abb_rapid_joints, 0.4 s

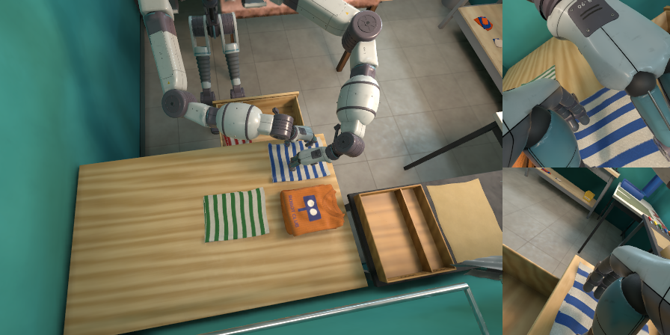R joints 89 1 -68 77 71 -67 -26, 678 321 833, 0 2 -100, -1 100 2, 71, tips 21 12 153, 30 104 155, 5 104 155. L joints 112 51 -99 72 129 -65 -83, 789 322 834, 0 -2 -100, 0 100 -2, 72, tips 21 -12 153, 30 -104 155, 6 -104 155. Torso joints 416. Base. Camera 1107 -4 1814, -32 8 -94, 16 99 3
T_ROB_R: MoveAbsJ [88.7,0.9,-67.7,76.7,70.9,-66.8,-25.8], vmax, fine, tool0;
T_ROB_R: g_MoveTo 71.3;
T_ROB_R: Set_thumb [21.1,12.1,153.2];
T_ROB_R: Set_index [29.7,103.9,154.7];
T_ROB_R: Set_middle [5.4,103.7,154.6];
T_ROB_L: MoveAbsJ [111.8,51.2,-98.9,72.1,129.4,-65.1,-82.7], vmax, fine, tool0;
T_ROB_L: g_MoveTo 71.5;
T_ROB_L: Set_thumb [21.0,-12.0,153.4];
T_ROB_L: Set_index [30.1,-103.8,155.1];
T_ROB_L: Set_middle [5.5,-104.0,154.9];
Set_torso [415.7];
Set_base [0.0,0.0,0.0];

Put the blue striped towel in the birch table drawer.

T_ROB_R: MoveAbsJ [87.3,0.6,-68.2,75.4,70.3,-65.5,-27.1], vmax, fine, tool0;
T_ROB_R: g_MoveTo 71.4;
T_ROB_R: Set_thumb [21.1,11.8,153.2];
T_ROB_R: Set_index [29.7,104.4,154.7];
T_ROB_R: Set_middle [5.4,103.9,154.6];
T_ROB_L: MoveAbsJ [110.2,50.6,-99.4,70.9,129.7,-64.0,-84.3], vmax, fine, tool0;
T_ROB_L: g_MoveTo 71.9;
T_ROB_L: Set_thumb [21.2,-11.9,153.4];
T_ROB_L: Set_index [30.1,-104.0,155.0];
T_ROB_L: Set_middle [5.6,-104.2,154.9];
Set_base [0.0,-0.1,0.0];
